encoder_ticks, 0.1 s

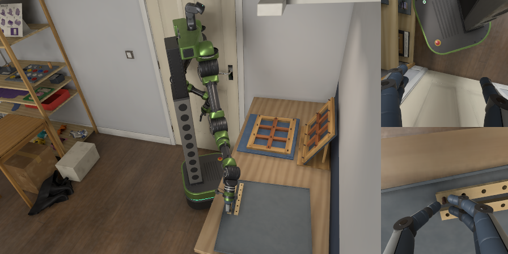R joints 91 33 51 -23 -51 -142, 37 -856 823, 0 1 -100, 49 87 1, 12, tips 0 -15 145, 12 14 147, -12 14 146. L joints -24 -41 103 1 -98 1, 89 215 685, 7 -3 -100, -92 39 -7, 126, tips 0 75 145, 12 -74 147, -12 -74 147. Torso joints 670. Base. Camera -142 -1860 2205, 2 80 -60, 98 -13 -13
3082,2428,2627,1786,1468,430,12,0,-15,145,12,14,147,-12,14,146,1776,1577,3225,2055,936,2058,126,0,75,145,12,-74,147,-12,-74,147,670,0,0,2048

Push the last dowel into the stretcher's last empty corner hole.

3082,2428,2627,1786,1470,430,10,0,-13,145,12,12,147,-12,12,146,1776,1577,3225,2055,936,2058,126,0,75,145,12,-74,147,-12,-74,147,670,0,0,2048
